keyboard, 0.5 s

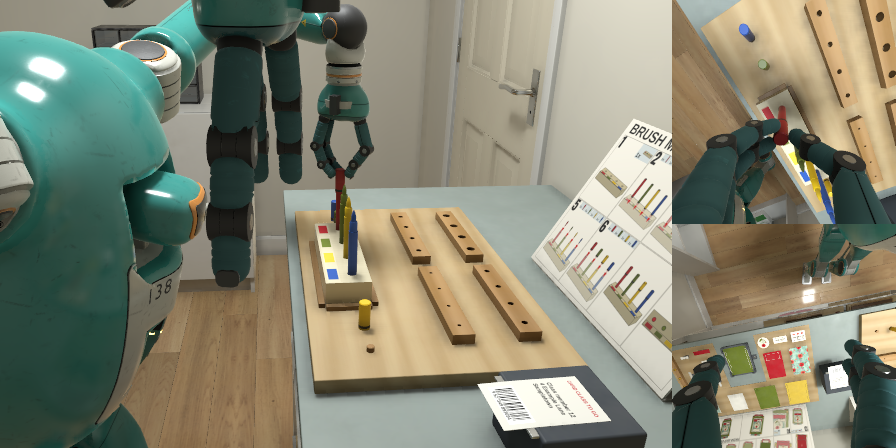R -44 120 336, 0 100 0, 4 0 100, 126, tips 0 -75 146, 12 74 147, -12 74 147. L 16 316 1044, 0 100 0, 91 0 -42, 10, tips 0 14 145, 12 -12 147, -12 -16 146. Base. Camera 493, 1 37 93, 100 -1 0

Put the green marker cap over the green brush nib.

L> r7 z22 thumb 0 9 0 index 0 -11 0 middle 0 -7 0
